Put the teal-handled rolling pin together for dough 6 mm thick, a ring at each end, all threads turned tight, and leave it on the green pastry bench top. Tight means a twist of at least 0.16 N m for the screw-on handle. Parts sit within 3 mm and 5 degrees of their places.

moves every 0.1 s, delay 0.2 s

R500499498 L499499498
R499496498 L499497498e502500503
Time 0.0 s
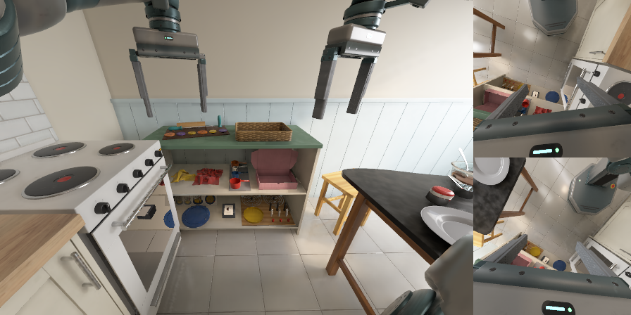C527 R564523354500600500411500454128e617484293 L461523358500600500411500454128e443491282 E473526

R499489498e499491502 L499490498e502493503
R499480499e499482502 L500480498e502484502
R499472498e499474502 L500472498e503478503
R500469498e499471502 L500469497e503474503
R500471498e500472502 L499472498e501474502
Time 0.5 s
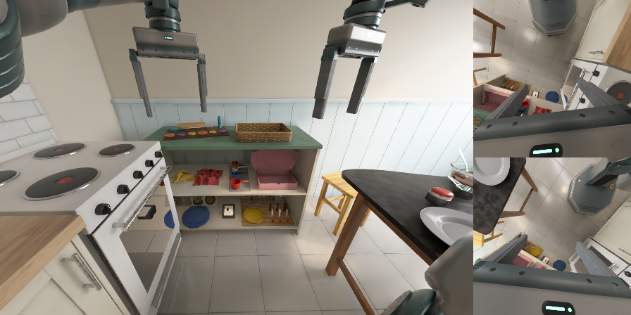C527 R564523353500600500411500454128e617484293 L461523358500600500411500454128e443491282 E473526

R500479499e500480502 L499480498e501481502
hold
hold
hold
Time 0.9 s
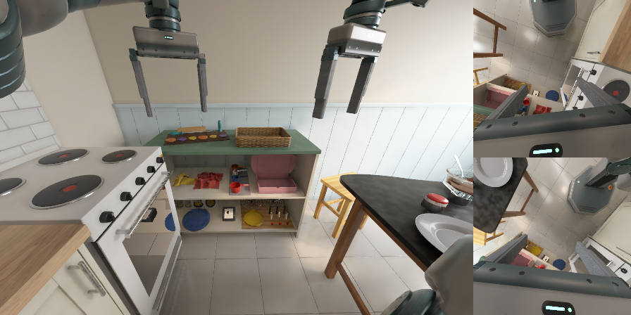C527 R564523354500600500411500454128e617484293 L461523358500600500411500454128e443491283 E473526

hold
hold
hold
Le499505504
Le496507506
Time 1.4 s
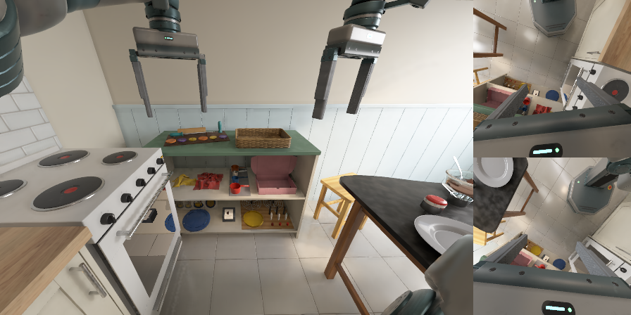C527 R564523354500600500411500454128e617484293 L461523358500600500411500454128e443491282 E473526

Le494509508
Le494510508
Le495511508
Le496511509
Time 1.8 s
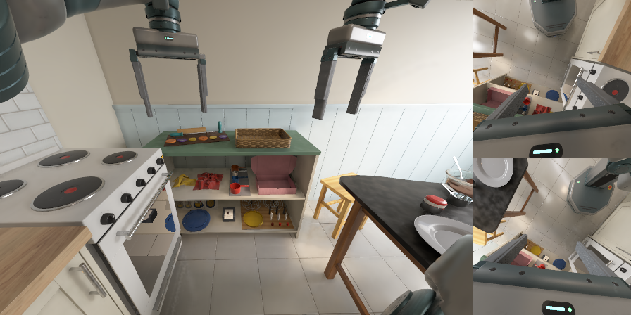C527 R564523354500600500411500454128e617484293 L461523358500600500411500454128e442492283 E473526

hold
Le499509507
hold
hold
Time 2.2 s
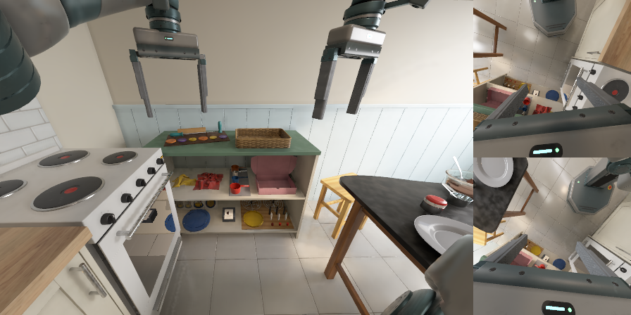C527 R564523354500600500411500454128e617484293 L461523358500600500411500454128e440494285 E473526

hold
hold
hold
hold
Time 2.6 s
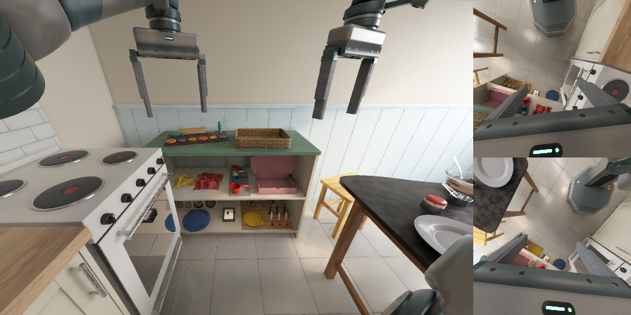C527 R564523354500600500411500454128e617484293 L461523358500600500411500454128e439495286 E473526

B503499500
B507497501
B514493502
B520490502
B526488502
B532486503
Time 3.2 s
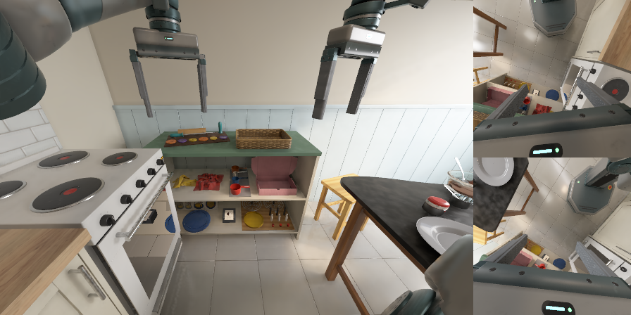C527 R564523354500600500411500454128e617484294 L461523358500600500411500454128e439495287 E473526

B537483504
B542481505
B546479505
B551477506
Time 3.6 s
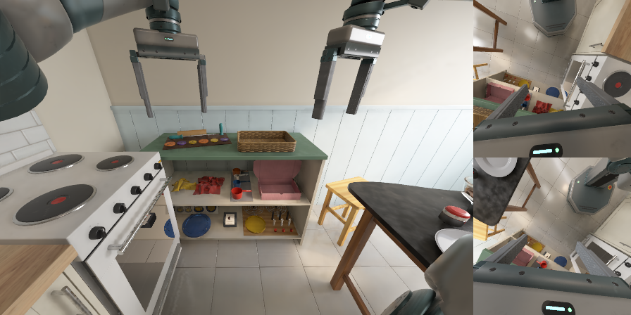C527 R564523354500600500411500454128e617484294 L461523358500600500411500454128e439495287 E473526

B555474506
B558473506
B561472506
B563471507
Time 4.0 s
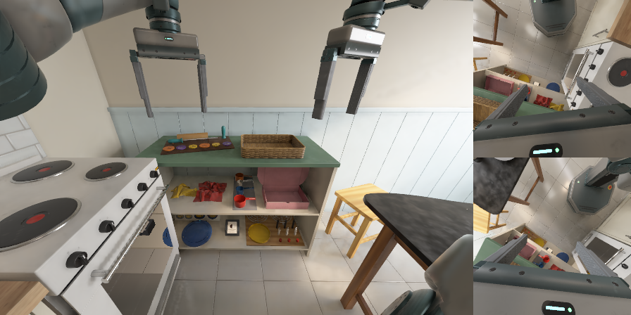C527 R564523354500600500411500454128e617484294 L461523358500600500411500454128e439495287 E473526

B565470507
R499499498 B566470507
B567470507
B567470508
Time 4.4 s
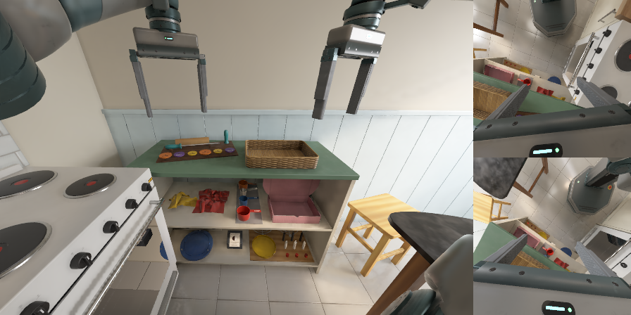C527 R564523354500600500411500454128e617484293 L461523358500600500411500454128e439495286 E473526

B566470508
B565470507
B564470507
B562471506
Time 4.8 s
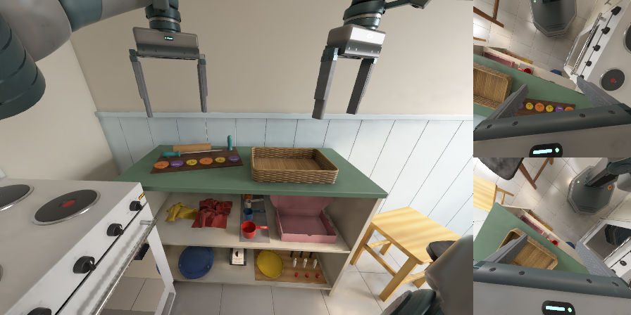C527 R564523354500600500411500454128e617484293 L461523358500600500411500454128e439495286 E473526

B559473506
B555475506
B552477506
B548478505
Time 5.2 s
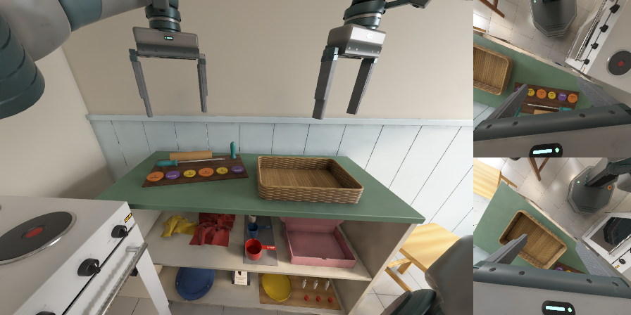C527 R564523353500600499411500454128e617484292 L461523358500600500411500454128e439495285 E473526

B543480505
B538482504
B533485504
B527487503
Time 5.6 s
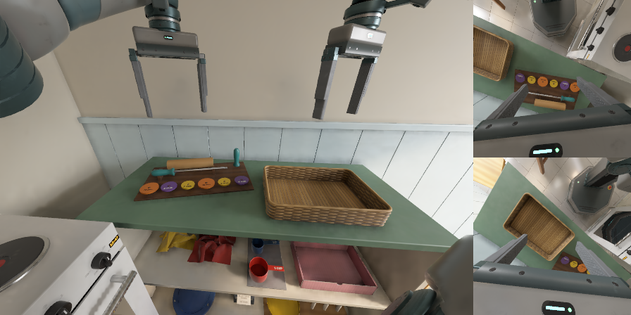C527 R564523353500600500411500454128e617484292 L461523358500600500411500454128e439495285 E473526

B521490502
B516493501
B510496501
hold
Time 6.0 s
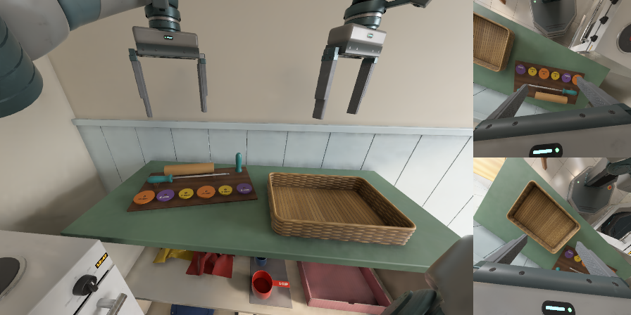C527 R564523353500600499411500454128e617484292 L461523358500600500411500454128e439495285 E473526

hold
hold
hold
hold
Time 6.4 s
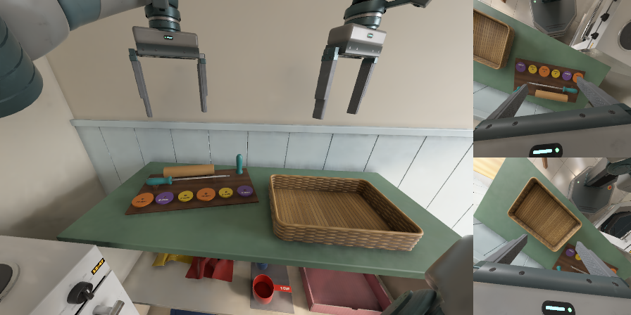C527 R564523353500600500411500454128e617484292 L461523358500600500411500454128e439495285 E473526

hold
hold
hold
hold
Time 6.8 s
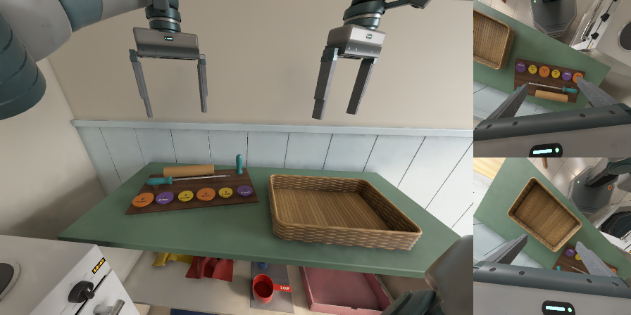C527 R564523354500600500411500454128e617484293 L461523358500600500411500454128e439495286 E473526

E510510
E534532
E561558
E576572
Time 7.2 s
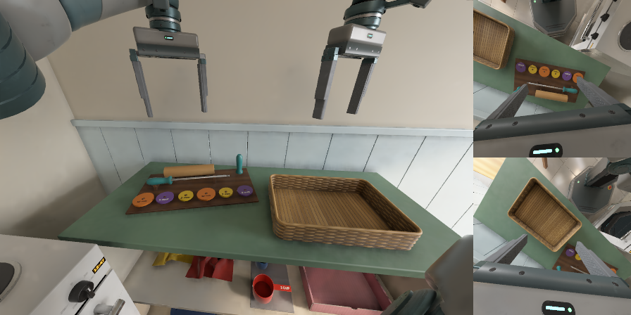C527 R565523353500600500411500454128e617484292 L462523358500600500411500454128e439495286 E473527

E568565
L499500498
hold
R499499499
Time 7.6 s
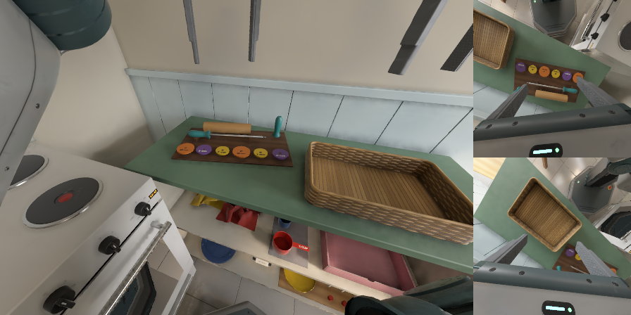C542 R596517334500600500402500479128e630478261 L498517366500600500402500479128e457489302 E488541

hold
hold
hold
hold
B502498500
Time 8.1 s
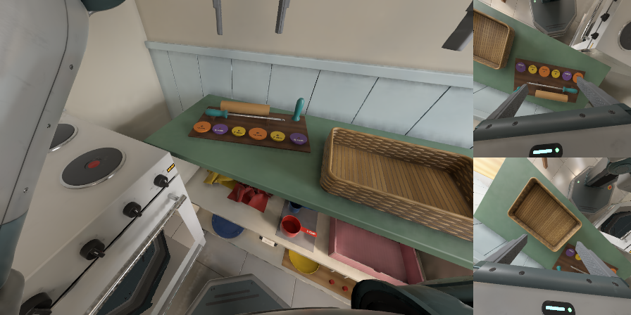C546 R603516327500600500401500486128e632477252 L508516366500600500401500486128e463488306 E492545

B510493500
B520485500
B525482500
B520485500
hold
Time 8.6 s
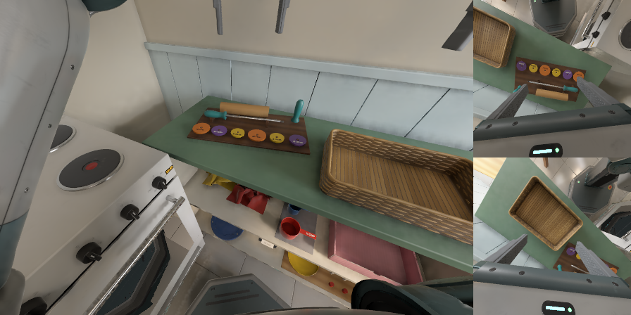C545 R604515328500600500401500486128e633477254 L508515367500600500401500486128e464488307 E493545

hold
hold
hold
hold
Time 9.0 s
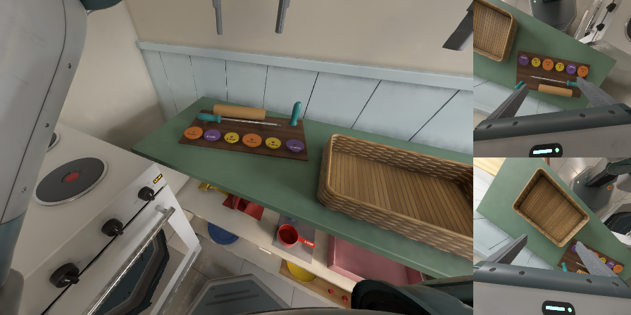C546 R603516326499600499401499486128e631476251 L507516365500600499401500486128e461487304 E492545

hold
hold
hold
hold
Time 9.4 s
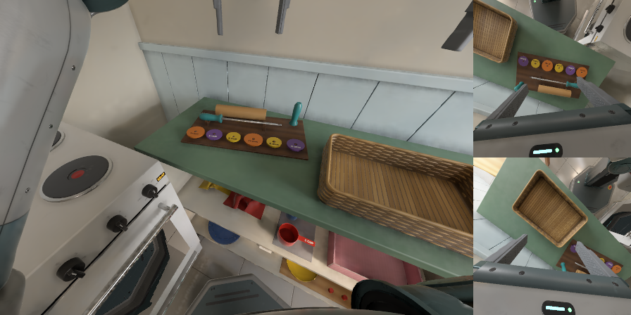C546 R604516328500600499401500486128e632477252 L508516366500600500401500486128e463488305 E492545

hold
hold
hold
hold
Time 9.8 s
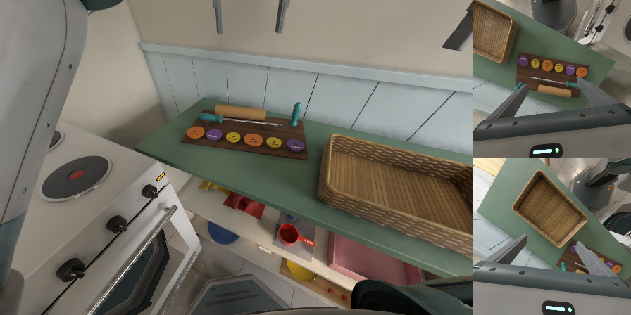C546 R603516327500600500401500486128e632477253 L508515366500600500401500486128e463488306 E492545

hold
R500507494505505506500 L491510506502490503500
R501517491511510512500 L484522514503480506500
R503525487516516519500 L476535523505470510500
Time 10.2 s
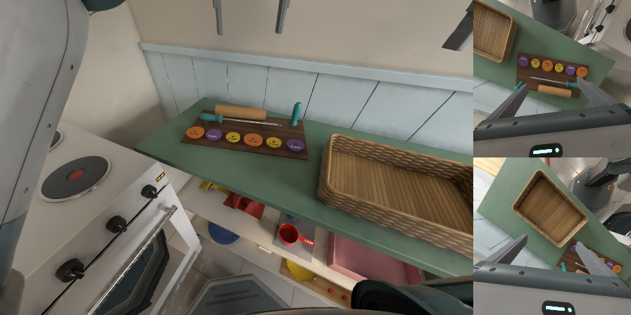C546 R603516327500600500401500486128e632477252 L508516366500600500401500486128e463488305 E492545

R504528486518520522500e558572461 L473543527506464512460
R501525488517522523500e556581469 L473546528507464512460
R498521491515522522500e550585482 L474547526507467510460
R496517493513521520500e541583490 L475545524508470509460
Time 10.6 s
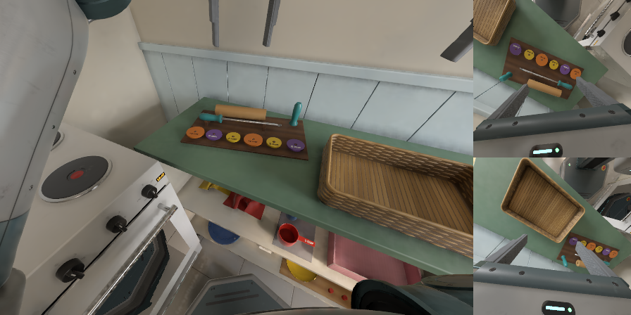C546 R605522324485598514401485499128e645490243 L502524372491600502408493461110e460490308 E492545

R495514495510520519500e532575496 L478543520507474507475
R494512496508518518500e524566497 L481540517507477507500
R494510498507517517500e516551490 L483538515507480506500
R494509499506516517500e510539478 L484539514507482506500
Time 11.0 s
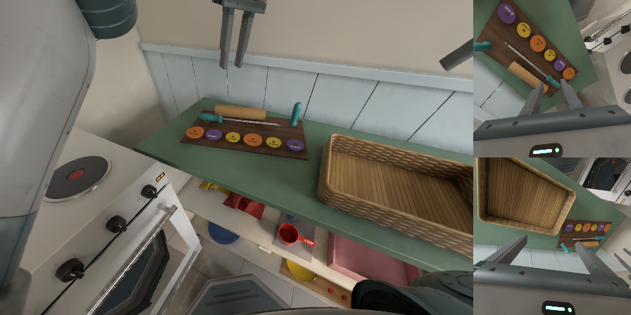C546 R604529322469589534409462517128e659515237 L495539380479598504428488432045e458495312 E492545

R493510501506516519500e505531469 L484540514507482505500
R492511502506516521500 L484542514508481505500
R490513505506516525500 L484546515509480505500
R487518510506516530500 L483554517510478506500
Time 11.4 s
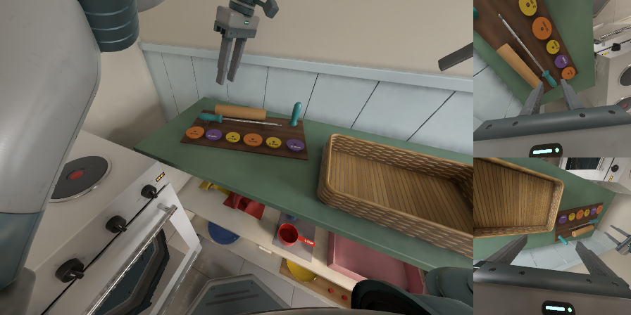C546 R603532322461579547423444529128e663529232 L490551385472596506444489418045e456499315 E492545

R483523516506513535500 L481559518511478507500
R479528522506508539500 L483555517510480506500
R473532529504500540460 L486545514508484505500
R466534536500490538460 L491528508505489503500
